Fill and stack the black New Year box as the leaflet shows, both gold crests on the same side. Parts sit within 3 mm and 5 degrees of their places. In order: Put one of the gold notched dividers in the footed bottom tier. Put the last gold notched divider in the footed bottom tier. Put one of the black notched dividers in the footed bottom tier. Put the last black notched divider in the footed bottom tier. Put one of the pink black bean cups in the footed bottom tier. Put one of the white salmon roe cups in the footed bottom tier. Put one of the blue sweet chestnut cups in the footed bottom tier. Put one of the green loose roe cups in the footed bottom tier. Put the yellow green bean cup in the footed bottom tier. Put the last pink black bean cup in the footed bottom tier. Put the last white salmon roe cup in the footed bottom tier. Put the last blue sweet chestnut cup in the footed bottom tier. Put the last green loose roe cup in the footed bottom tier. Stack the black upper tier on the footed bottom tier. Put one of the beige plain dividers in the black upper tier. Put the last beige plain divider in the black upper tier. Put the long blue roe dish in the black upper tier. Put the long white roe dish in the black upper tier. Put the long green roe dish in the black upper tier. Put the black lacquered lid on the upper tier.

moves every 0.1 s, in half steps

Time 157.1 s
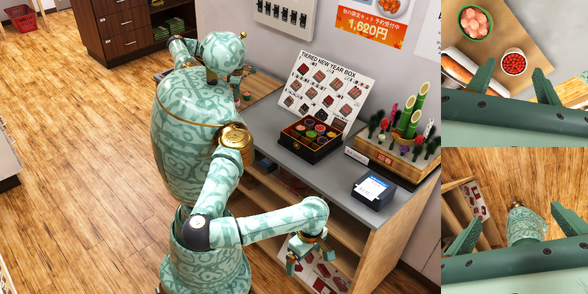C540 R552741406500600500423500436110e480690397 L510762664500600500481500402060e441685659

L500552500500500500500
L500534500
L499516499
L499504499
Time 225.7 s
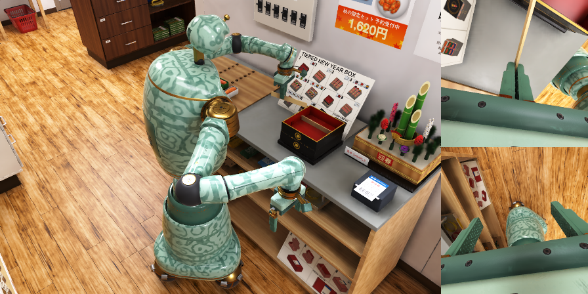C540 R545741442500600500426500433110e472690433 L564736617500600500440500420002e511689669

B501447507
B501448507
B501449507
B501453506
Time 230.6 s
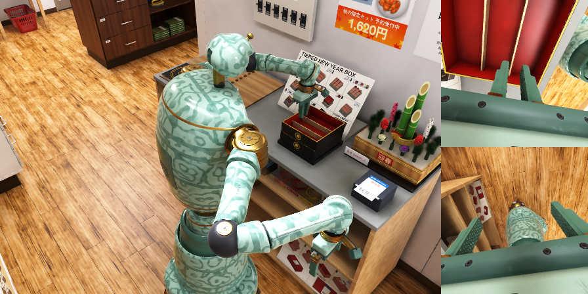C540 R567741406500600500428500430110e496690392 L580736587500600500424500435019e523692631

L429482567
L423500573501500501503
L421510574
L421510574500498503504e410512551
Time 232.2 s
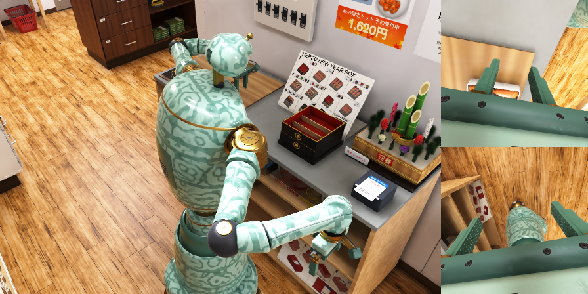C540 R567741406500600500428500430110e496690392 L514741651500600500425500434047e441685652

L423510573
L423510573500498500503
L424508574
L424508574500500500504
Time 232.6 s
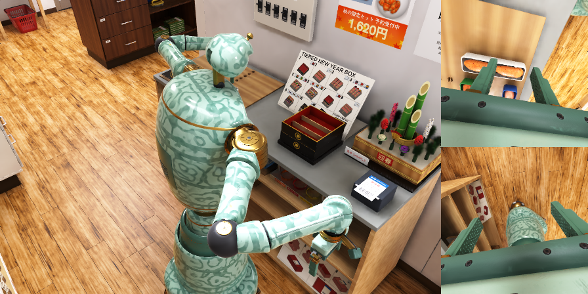C540 R567741406500600500428500430110e496690392 L499743665500600500426500433054e428679646

L426508573
L424508574503498500503e470496481
L423510576
L424510574501500501504
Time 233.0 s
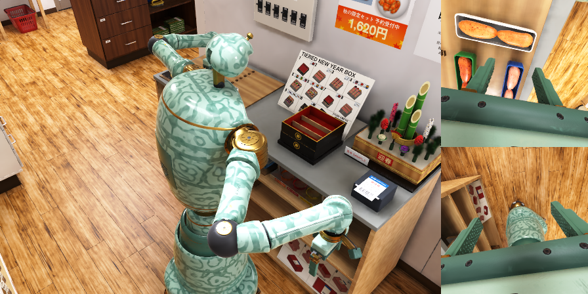C540 R567741406500600500428500430110e496690392 L480745683500600500426500432061e422677642

L424510574500500500500
L427508574500498500503
L424508574
L429508570
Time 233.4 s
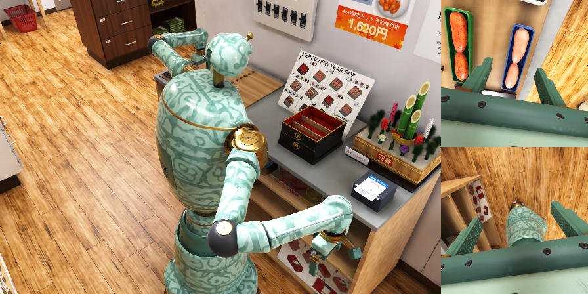C540 R567741406500600500428500430110e496690392 L466747698500600499427499432068e422678642

L440506559503500500500
L460506542
L480502522
L496500507501500501503
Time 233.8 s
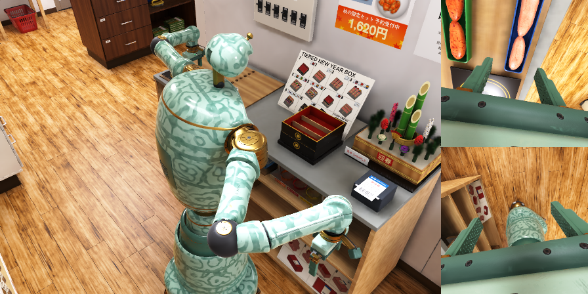C540 R567741406500600500428500430110e496690392 L454749709501600499427500432068e425679644

hold
hold
hold
hold
hold
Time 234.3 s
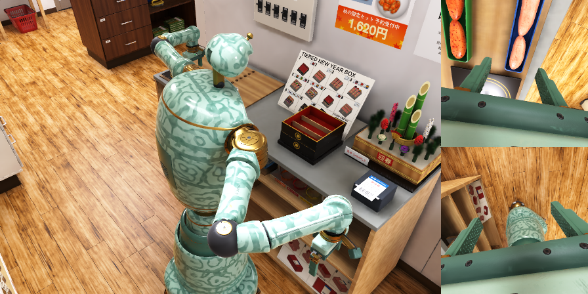C540 R567741406500600500428500430110e496690392 L454749709500600500427500432071e425679644

L499526493500500500492
L499556487500498500487
L499574487
L500578489
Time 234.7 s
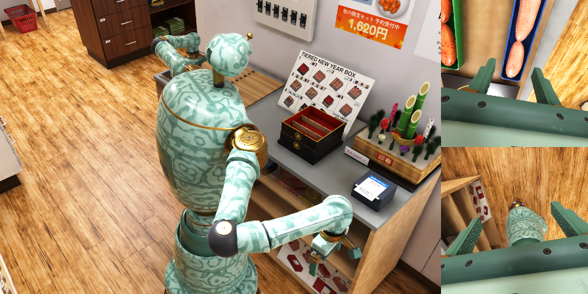C540 R567741406500600500428500430110e496690392 L454759707500600500427500431058e426680645

L500562494
L500540497
L500518500
hold
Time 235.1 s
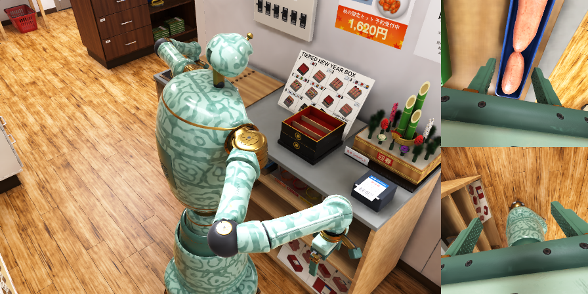C540 R567741407500600500428500430110e496690392 L454769706500600500427500431058e428682646

hold
L500498500500500500479
hold
L500500500
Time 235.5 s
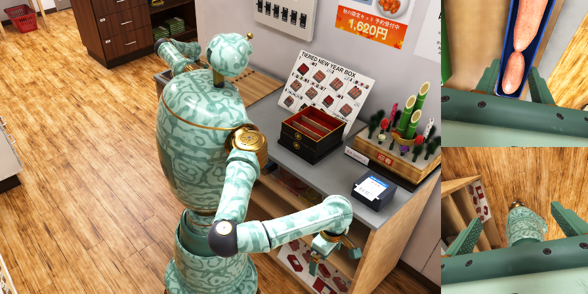C540 R567741406500600500428500430110e496690392 L454769706500600500427500431045e428682646

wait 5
L501500499
hold
hold
L503476497
L509448492
L527434471e468482478
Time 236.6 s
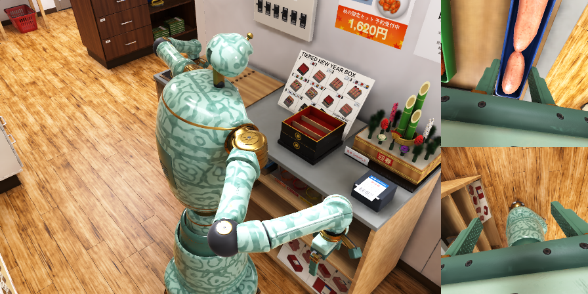C540 R567741407500600500428500430110e496690392 L455764706500600500427500431045e426681645

L550438451e470488481
L566452438499502499500
L574468430
L576478426
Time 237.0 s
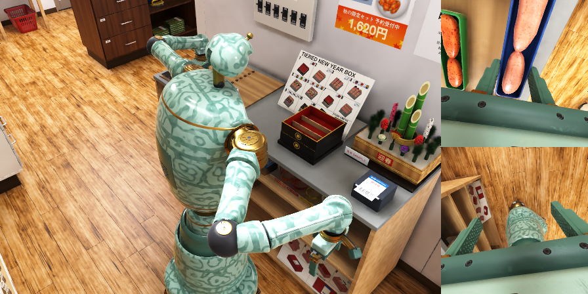C540 R567741406500600500428500430110e496690392 L468753694500600501427501432045e421678642

L577476424
L577476424497502500500
L577478424
L579478426
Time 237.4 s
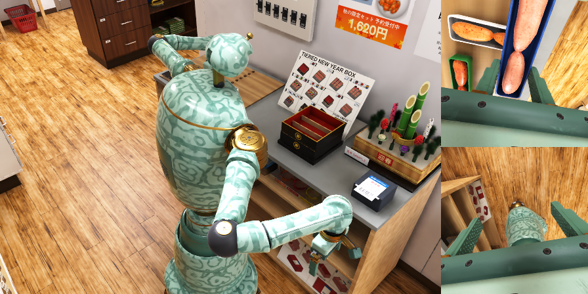C540 R567741406500600500428500430110e496690392 L484748678500600501426500432045e423676643

L579476426
L579476423
L577478424500502500500
L577478427
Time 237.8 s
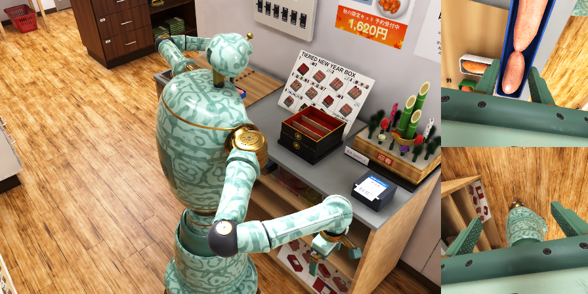C540 R567741406500600500428500430110e496690392 L501744662500600501426501433045e431680647

L577476427
L577476427497502500500
L576476429
L577478427e590528521
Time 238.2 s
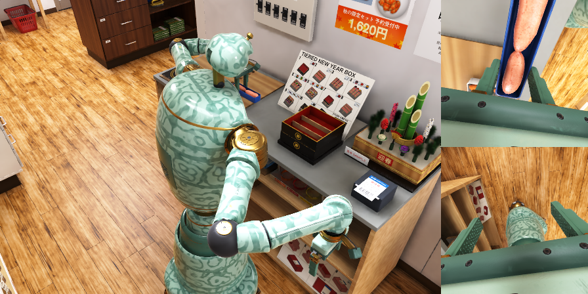C540 R567741407500600500428500430110e496690392 L518739646500600500425500433045e446688653

L577480427
L579480426500502500500
L576484426
L577484427
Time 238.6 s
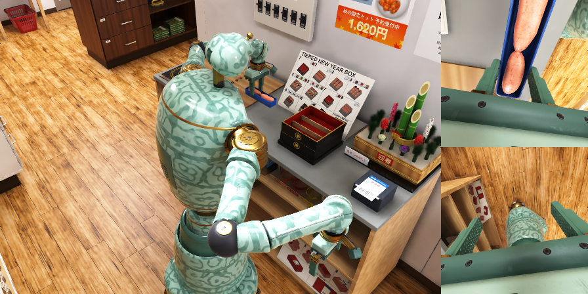C540 R567741406500600500428500430110e496690392 L535735630499600500425500434045e469692655

L577486427
L576490426
L577492424500502497500
L577494427
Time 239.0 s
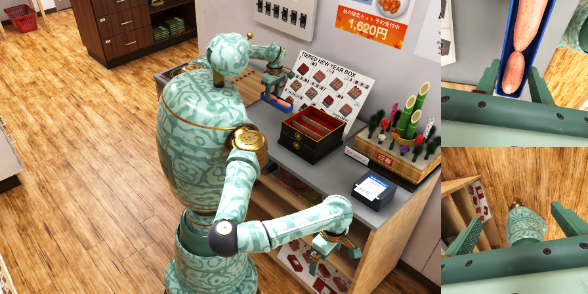C540 R567741406500600500428500430110e496690392 L552733614499600500424500434045e492691651

L577498427
L577504427
L579506426499502499500
L570508434
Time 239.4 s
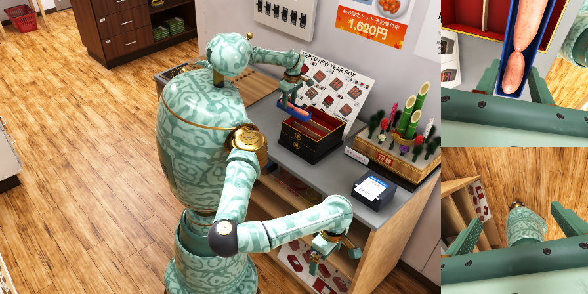C540 R567741406500600500428500430110e496690392 L567733600499600501424500435045e512691640

L559508445e557514450
L531506469
L510502490
hold
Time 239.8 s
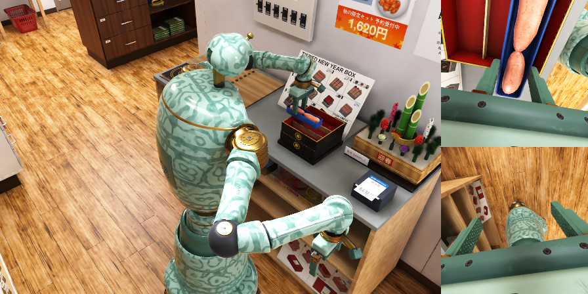C540 R567741406500600500428500430110e496690392 L577735590499600500424500435045e520692633

hold
L499500501
hold
hold
L499498501
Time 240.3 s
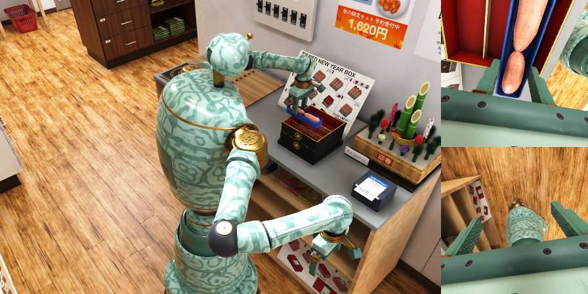C540 R567741406500600500428500430110e496690392 L577735590500600500424500435045e520693633

L499498501
hold
hold
L500504472
L502512448
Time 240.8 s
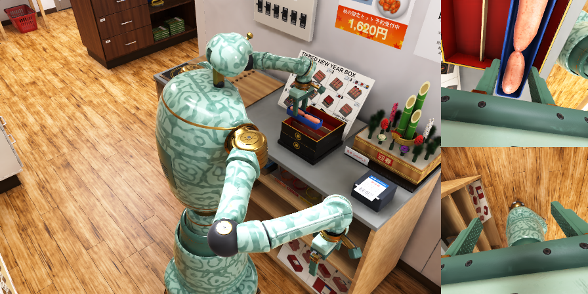C540 R567741407500600500428500430110e496690392 L577735588500600500424500435045e521693632

L502528448
L500546463
L499554482
L499552493
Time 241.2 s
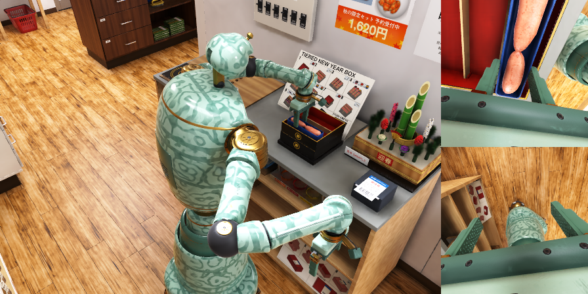C540 R567741407500600500428500430110e496690392 L578746580500600500424500435045e524698627

L499542499
L499528501
L499514501
hold
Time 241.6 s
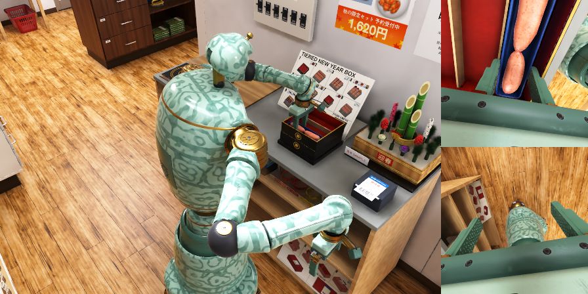C540 R567741406500600500428500430110e496690392 L578751580500600500424500435045e523703627

hold
L500502500500500500510
L500502500500500500504
hold
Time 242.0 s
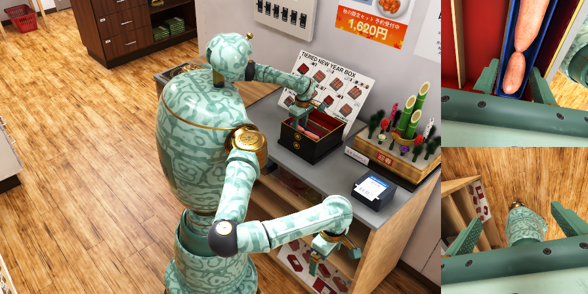C540 R567741406500600500428500430110e496690392 L578752580500600500424500435049e523703627

hold
hold
hold
hold
